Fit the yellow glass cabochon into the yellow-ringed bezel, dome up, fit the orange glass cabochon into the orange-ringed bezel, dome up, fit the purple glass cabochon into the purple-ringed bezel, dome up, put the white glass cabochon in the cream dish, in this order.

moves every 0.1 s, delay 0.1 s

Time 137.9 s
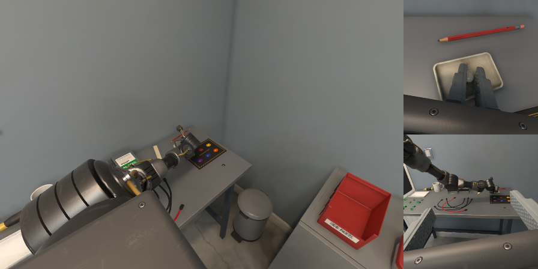C538 R593573275423507564562485577110e626588172 L465672454471563572593499537013e445622348

hold
hold
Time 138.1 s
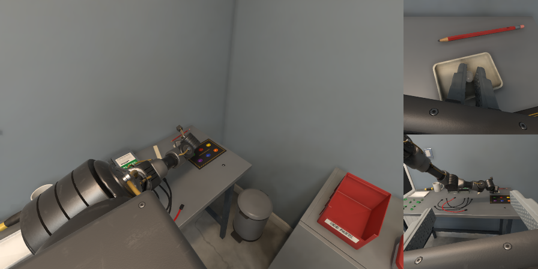C538 R593573275423507564562485577110e626588172 L465672454471563572593499537021e445622348

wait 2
L500495499
L500489498499500500540
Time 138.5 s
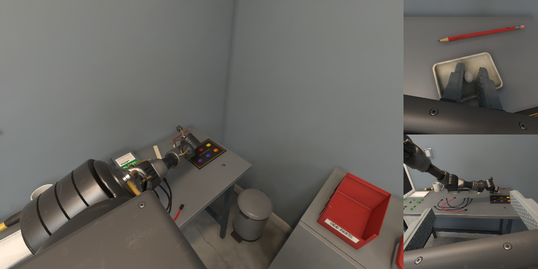C538 R593573275423507564562485577110e626589172 L465672454471563572593499537021e444622348

L500477496500500500540
L501468492500500500540
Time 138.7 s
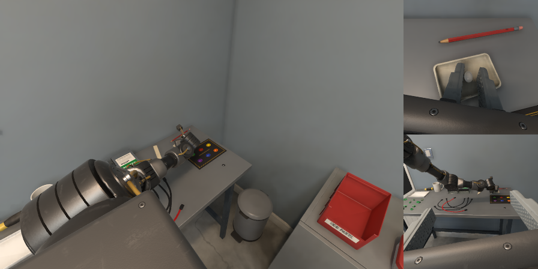C538 R593573275423507564562485577110e626588171 L465669453471563572593500537021e442621348

L501462488500500500540
L501462485500500500538
